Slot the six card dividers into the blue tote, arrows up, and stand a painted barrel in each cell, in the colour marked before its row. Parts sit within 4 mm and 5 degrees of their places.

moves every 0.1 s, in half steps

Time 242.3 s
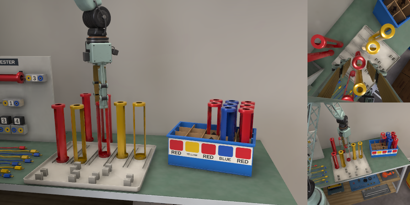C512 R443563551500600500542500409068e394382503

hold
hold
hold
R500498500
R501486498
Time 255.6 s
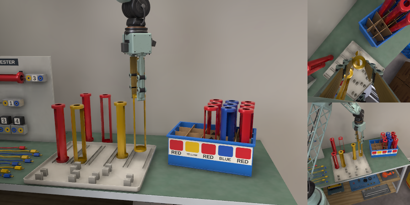C512 R483554545500600500542500409052e410388494

R513392503
R532400504
R548410507
R569436512
R585460515
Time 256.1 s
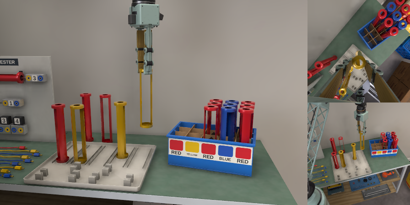C512 R492526546499600500542500409052e408383489

R601484517
R609496519
R615504521
R615506521
R615504521
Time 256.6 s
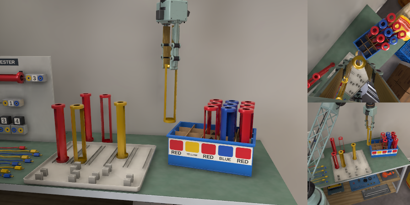C512 R519523551497600499542500409052e425400494

R614504519
R609504519
R599508516
R580512514
R558516510
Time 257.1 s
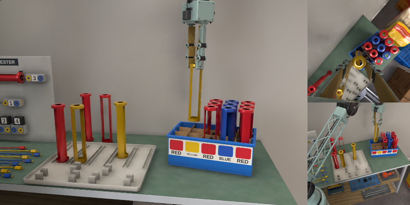C512 R544524556498600499542500409052e444425499

R534518506
R516518502
R504514501
R500506500
R500502500
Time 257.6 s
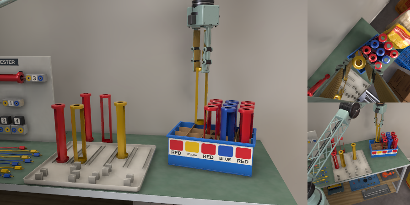C512 R549527556500600500542500409052e446430500

hold
hold
hold
R500502500
R500508500
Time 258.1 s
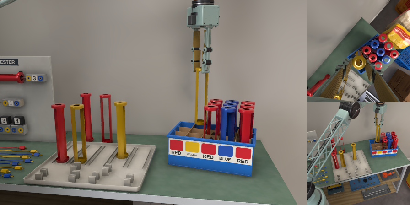C512 R549528556500600500542500409052e446430500

R500516500
R500524500
R498536499
R498548499
R500566500501500498500
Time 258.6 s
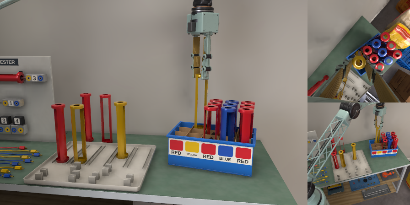C512 R549536556500600500542500409052e447432500

R500580500
R501586498
R501580498
R500564500
R500548500
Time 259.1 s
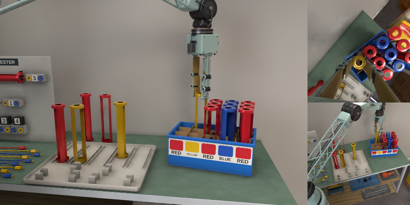C512 R549556556500600500542500409052e450438502

R500532500
R500524500500500500517
hold
hold
hold
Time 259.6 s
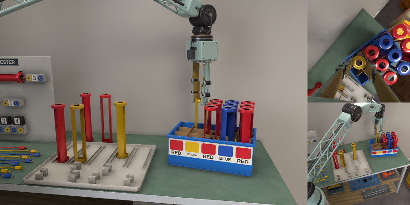C512 R549561556500600500542500409052e451440502

hold
hold
hold
hold
hold
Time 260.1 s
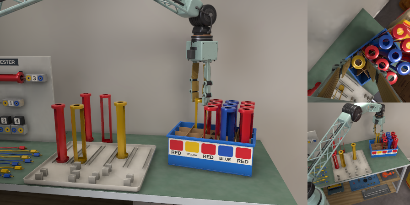C512 R549561556500600500542500409069e451440502

hold
hold
hold
hold
hold
hold
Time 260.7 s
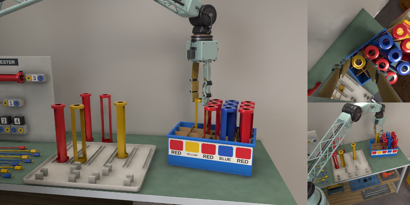C512 R549561556500600500542500409069e451440502

R500488500
R500474500
R497454500
R490446500
R474454498
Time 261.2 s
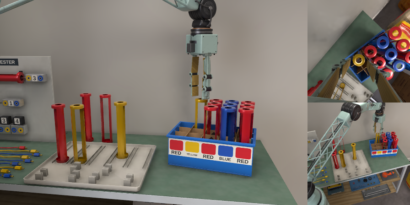C512 R548553556500600500542500409069e449435501

R455470496
R429486494
R409492491
R395494490
R393496491
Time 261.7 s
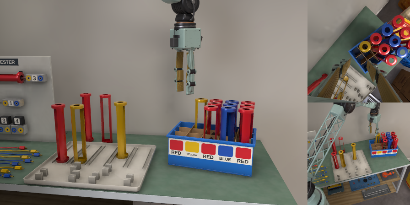C512 R532549554501600501542500409069e436415499

R393498491
R393496488
R393496488
R393496488
R393498491
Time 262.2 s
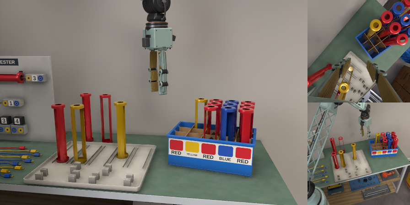C512 R504549552502600501542500409069e419396497

R393498491
R393498491
R395496490
R402496490
R415498493
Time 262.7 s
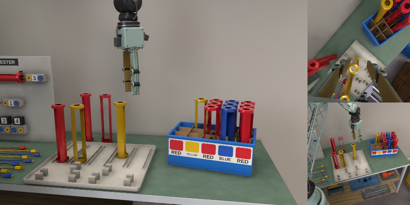C512 R474548549502600501542500409069e404383495

R434506494
R452512496
R474518500
R490518500
R500514500
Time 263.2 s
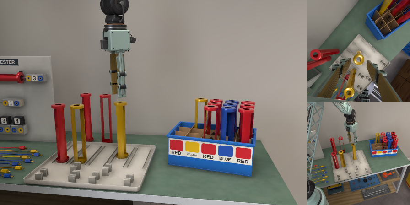C512 R463551548501600500542500409069e399381495

hold
hold
R500512500
R498526499
R498540499
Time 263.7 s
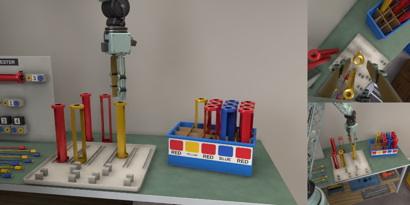C512 R462554548500600500542500409069e401383497

R500546497
R501538498
R500526500
hold
R500504500
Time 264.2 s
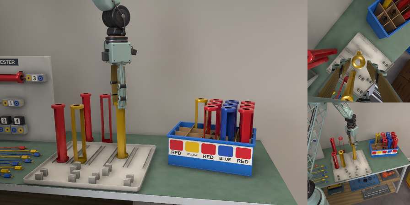C512 R462562547500600500542500409069e405387500

hold
R498500499500500500478
hold
hold
hold
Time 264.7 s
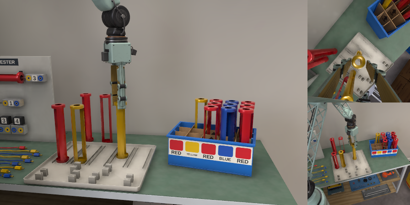C512 R462562547500600500542500409064e405387499

hold
hold
R500498500
R500486500500500500494
R500470500
